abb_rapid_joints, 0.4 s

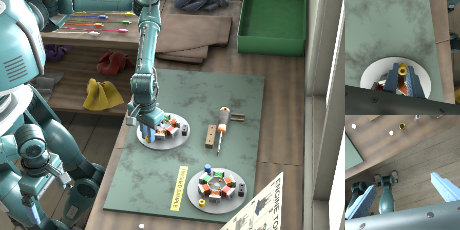R joints 99 78 -97 123 -88 90 -135, 360 -329 207, 0 0 -100, 0 -100 0, 110. L joints 83 31 -109 102 79 -69 -34, 421 109 47, 0 0 -100, -95 30 0, 17. Torso joints 387. Base. Camera 1041 -1035 1301, -31 67 -67, 92 38 -5
T_ROB_R: MoveAbsJ [99.1,77.8,-97.4,123.1,-87.6,90.2,-134.8], vmax, fine, tool0;
T_ROB_R: g_MoveTo 110.0;
T_ROB_L: MoveAbsJ [83.2,31.1,-108.7,101.7,79.2,-69.3,-34.2], vmax, fine, tool0;
T_ROB_L: g_MoveTo 16.8;
Set_torso [387.0];
Set_base [0.0,0.0,0.0];

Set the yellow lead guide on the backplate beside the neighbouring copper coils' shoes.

T_ROB_R: MoveAbsJ [99.0,77.7,-97.5,123.0,-87.7,90.0,-134.8], vmax, fine, tool0;
T_ROB_L: MoveAbsJ [83.0,30.4,-110.3,100.7,78.9,-67.6,-34.2], vmax, fine, tool0;
T_ROB_L: g_MoveTo 0.0;
Set_torso [387.9];
Set_base [-0.1,0.2,0.0];
